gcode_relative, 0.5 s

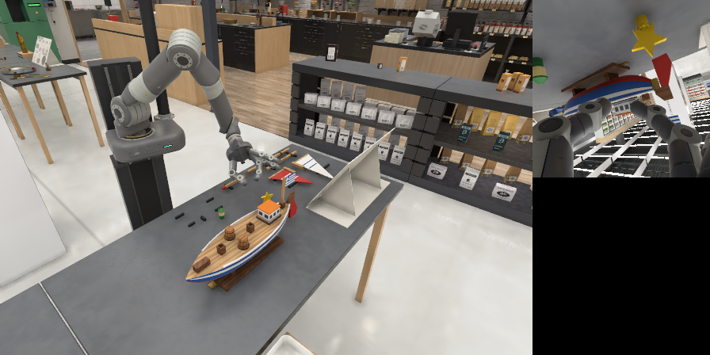R 461 315 130, 87 -14 -47, 31 90 30, 24, tips 0 -25 176, 30 125 157, 0 22 178, -30 125 157. Base. Camera 1353 -191 776, -71 46 -53, 54 84 1

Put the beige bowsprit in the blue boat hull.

G91 G1 X-55.4 Y1.4 Z-15.2 A4.8 B12.9 C-13.7 S23.8
